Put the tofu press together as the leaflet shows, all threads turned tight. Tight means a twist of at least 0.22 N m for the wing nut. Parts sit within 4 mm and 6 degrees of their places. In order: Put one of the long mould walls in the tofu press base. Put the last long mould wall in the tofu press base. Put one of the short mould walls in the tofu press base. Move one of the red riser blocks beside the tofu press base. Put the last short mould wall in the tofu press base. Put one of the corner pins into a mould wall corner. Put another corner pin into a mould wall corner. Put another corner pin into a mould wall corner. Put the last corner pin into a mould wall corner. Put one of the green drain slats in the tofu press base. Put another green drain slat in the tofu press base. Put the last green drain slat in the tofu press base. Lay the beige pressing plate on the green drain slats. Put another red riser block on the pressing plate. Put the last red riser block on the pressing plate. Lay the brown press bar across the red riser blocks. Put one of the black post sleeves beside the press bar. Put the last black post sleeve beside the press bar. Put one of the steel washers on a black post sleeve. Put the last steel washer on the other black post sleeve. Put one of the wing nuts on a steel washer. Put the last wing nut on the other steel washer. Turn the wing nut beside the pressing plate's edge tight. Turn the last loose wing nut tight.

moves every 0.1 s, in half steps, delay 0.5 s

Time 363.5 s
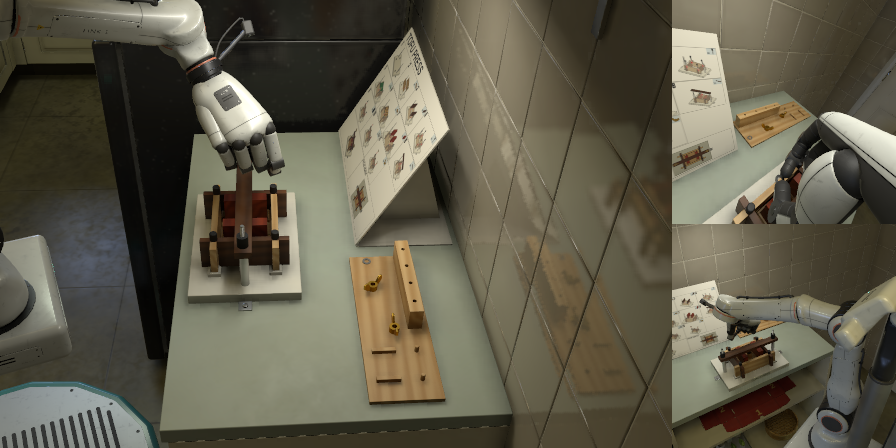C538 R474695542524596514554498416000t525552654i526580657m509564589r486561580l469559573e354614500

R498522504
R500506500i501496497
R500498498i501496498m500500501
Rt501503499i501497499m500500502r500499501l501499501
Ri500498499m500499504r500498503l501499502
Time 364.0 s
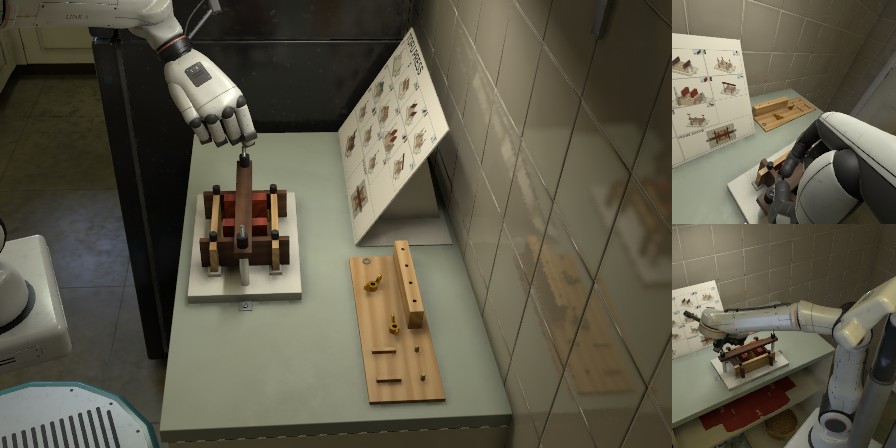C538 R462694560527595517557498418000t525552654i526580657m509564589r486561580l469559573e352614499

Rm500499505r500498504l501498503
R500500498r500499504l501499503
R502500496t500502499m500500503
hold
hold
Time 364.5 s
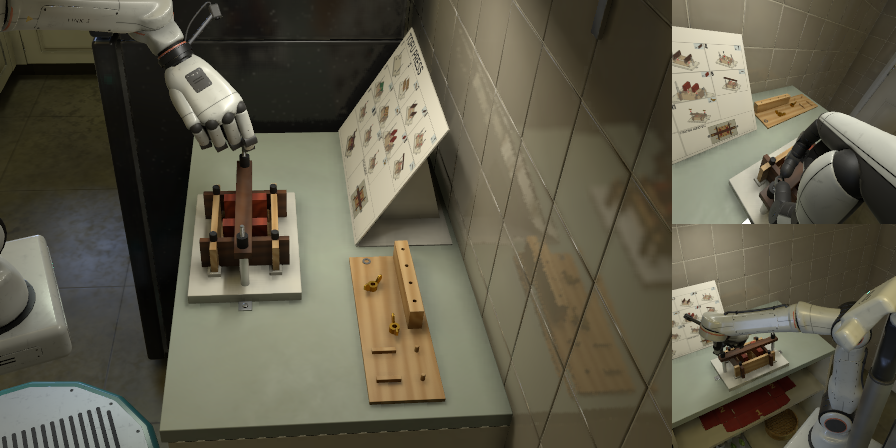C538 R462696560526595518557499418000t524551655i526580656m509563591r486560581l469559574e353614500

hold
R498502498m500500501r500500501l501500501
R498506496502500500500
R498506496
R500504498
R500504500
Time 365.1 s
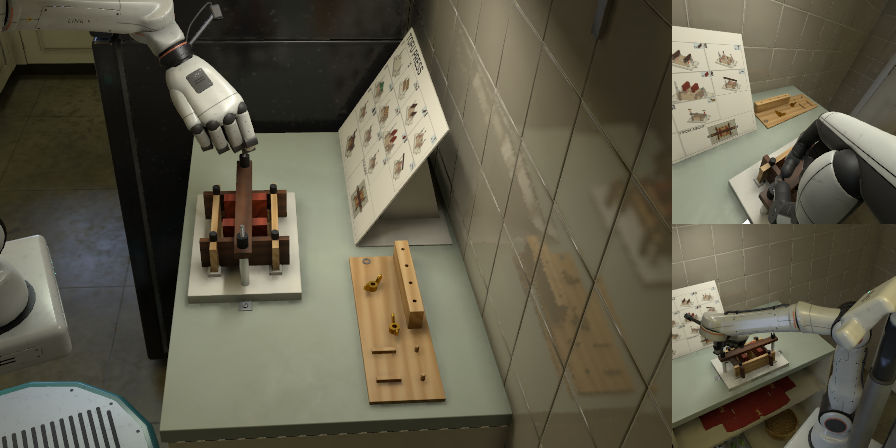C538 R462697560526595518557499418000t524551655i526580656m509562596r486559585l469558577e353614500

hold
hold
R500500498
R502500500498500502500
R502500500498500504500
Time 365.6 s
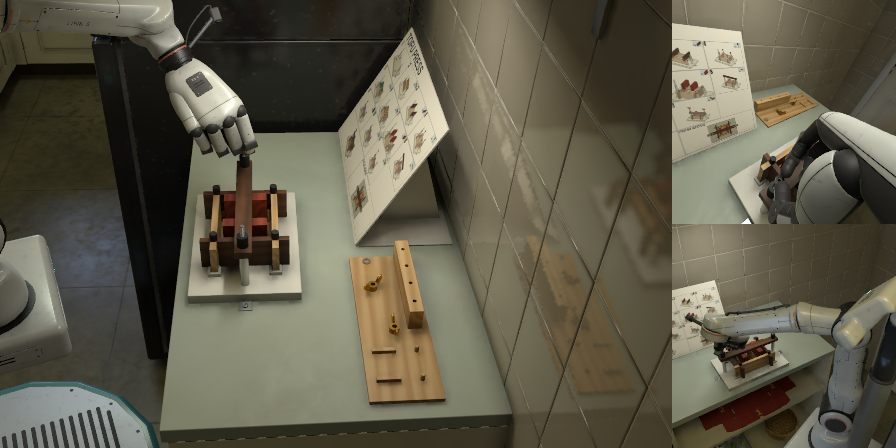C538 R462698560526595518557500418000t524551655i526580656m509562596r486559586l470557578e353614500

hold
hold
R500500500494498508500
R500500500490498514500
R502502500492500512500
hold
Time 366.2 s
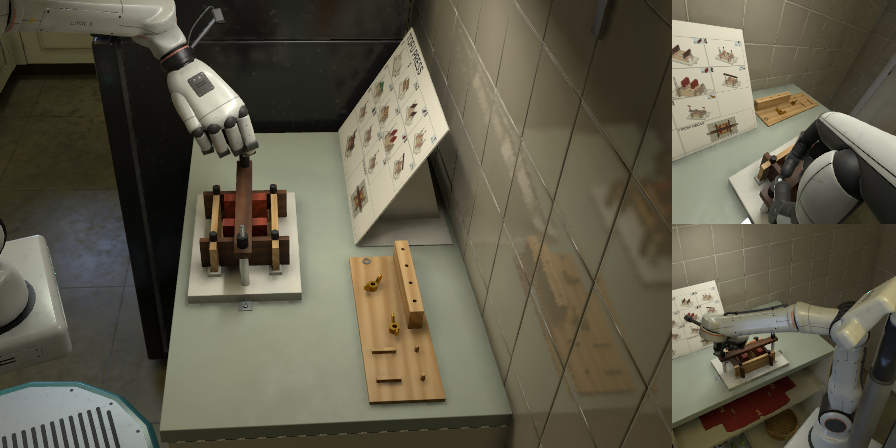C538 R462699560525595517557500418000t524551655i526580656m509562596r486559586l470557578e353614501

hold
Rt500502499
R498498498500500500500
R500500500494500510500
R504502500486500520500
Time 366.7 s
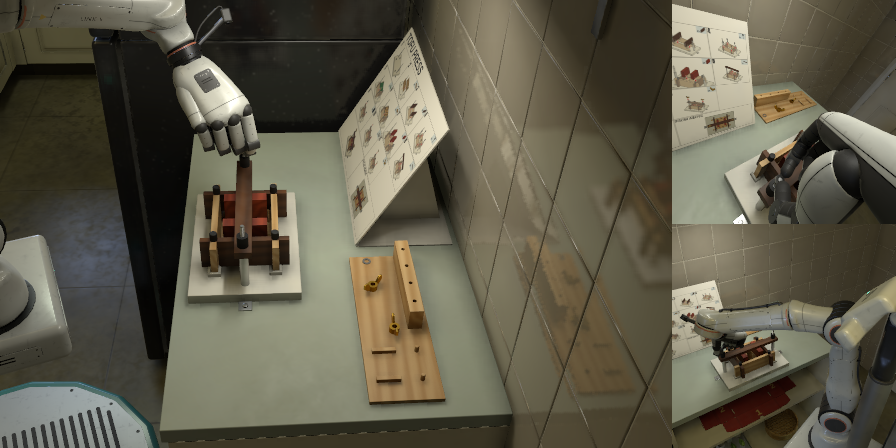C538 R462699560518598513558500418000t524552655i526580656m509562596r486559586l470557578e357615504

R504508502484500524500
R504512502486500520500
R502512500492500512500t501502499i501497499m500500499r500500499l500500499
R500510500t501503499i501496499m500500498r500500498l500500498
R498508498t501502499m500501497r500501497
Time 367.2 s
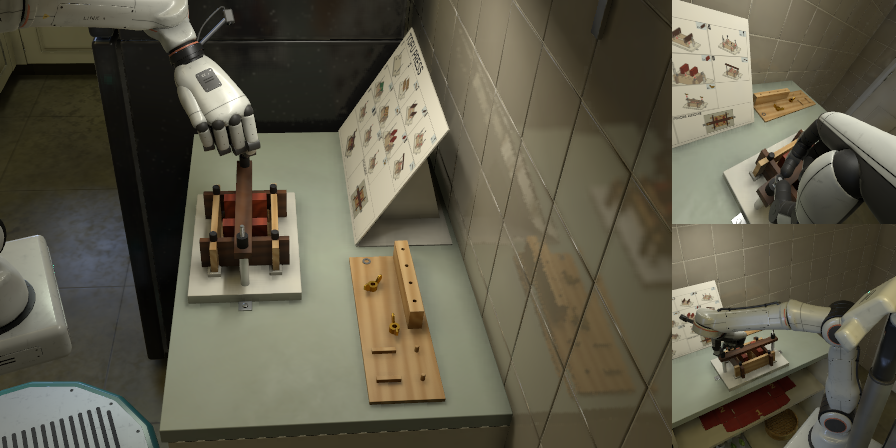C538 R462699560515598511557500418000t524553654i526580656m509562596r486559586l470557578e358615505

R498506498t501501499i500498499m500500499r500500499
Rm500500501r500500501l501500501
R500500500
Rt500501500m499500502
hold
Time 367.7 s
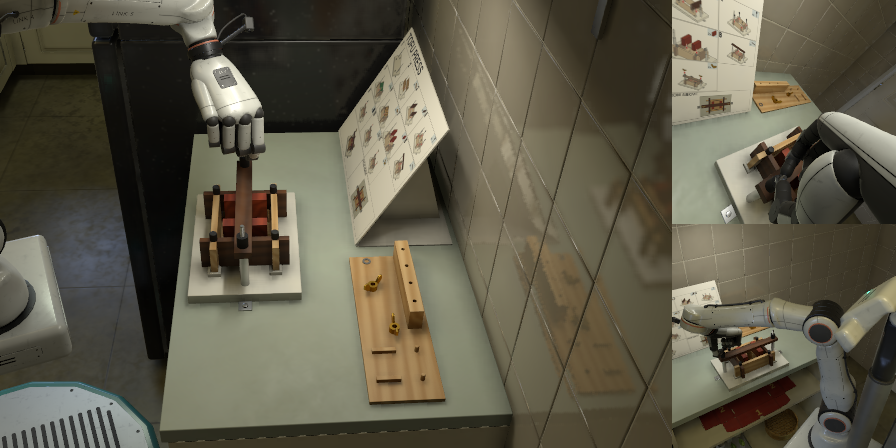C538 R462702560501600500557500418000t524553654i526580657m510562595r486559585l469557577e366617512

Rm500500501l500500501
Ri500499500m501500500l500500501
Rt500499500i500501500m501500499l500500499
Rt500498500m500500499l500500499
Rt500497500i500502500
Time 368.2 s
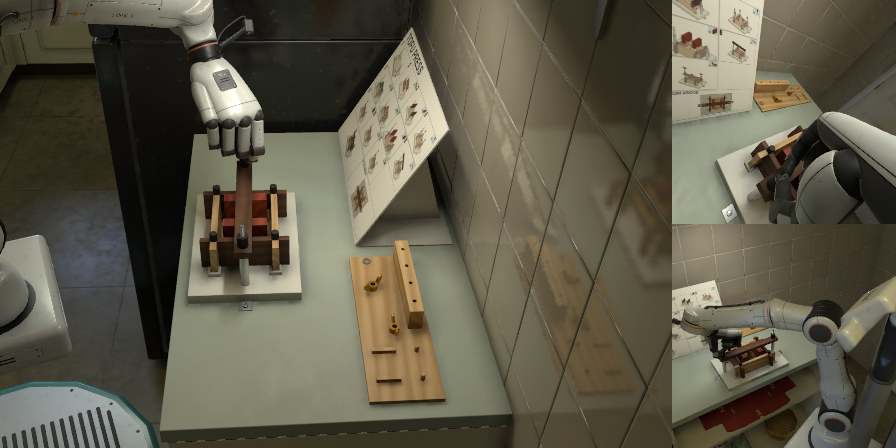C538 R462703560501600500557500418000t524553654i526580657m509562595r486559585l470557577e366617512

Rt500497500i499503500
Rt500494500i499507500m500500502r500499502l501500502
Rm500498505r500500503l501498504
Rm499500507r499501504l501498504
Rm499500507r500500503l501498504
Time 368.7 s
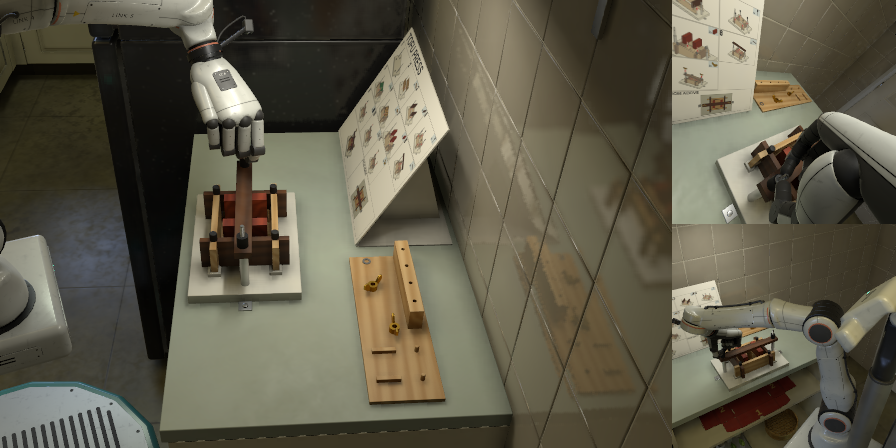C538 R462703560501600501557500418000t524552654i526581657m510562595r486559585l469557577e366617513

Rm500500503r500500503l500500503
Rm500500503r500500503
Rr500499502l500500502
Rm500501502r500499502l501500502
hold
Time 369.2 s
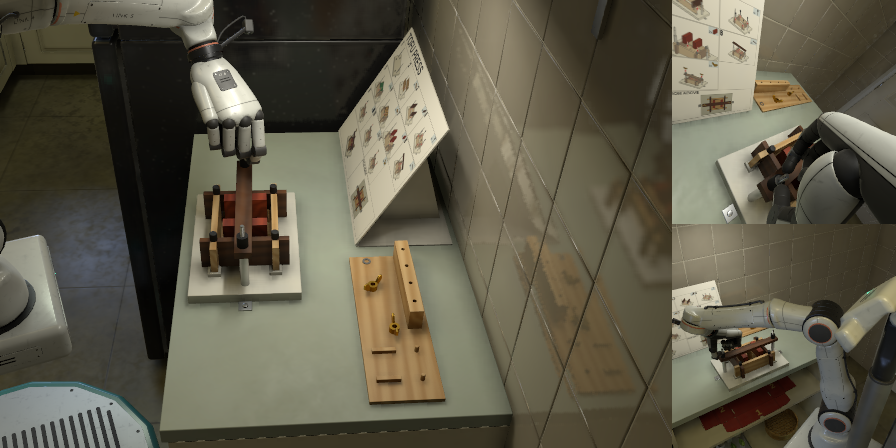C538 R462703560501600500557500418008t524546654i525588657m509561600r486559588l470556580e366617513

Rr500499502
hold
R498496498
R498478498
R504460496t500499501i500501500
R522456484
R544466470502500502500
R562498458
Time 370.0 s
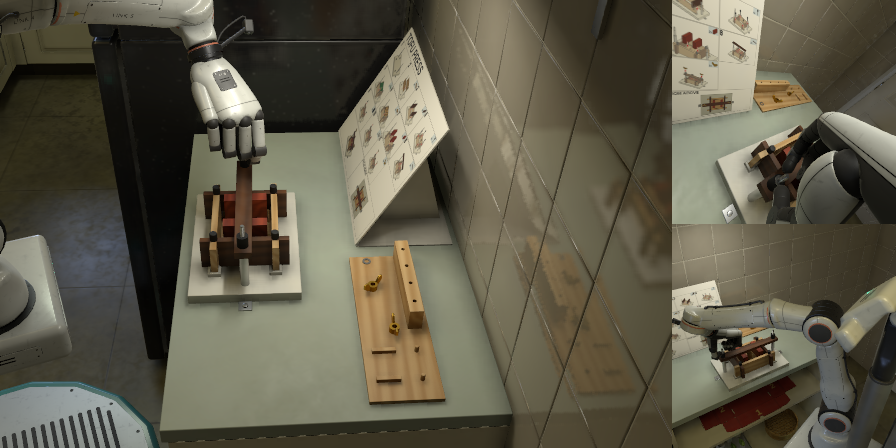C538 R462703560501600500557500418009t524545654i525589657m509562605r486557594l470555585e366617513

R572530450502500502500
R576544448504500500500
R576542448504500500500
R576542448
R576544450502500500500
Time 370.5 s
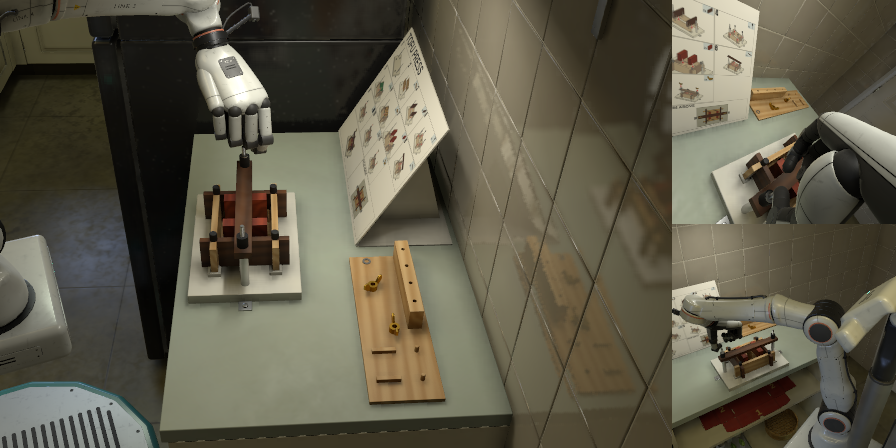C538 R467695557500600501557501418010t524544655i525589657m509562605r486557594l470555585e367617512

R578544450
R576544448504500498500
R576544448504500498500
R576542450
R574542452502500498500
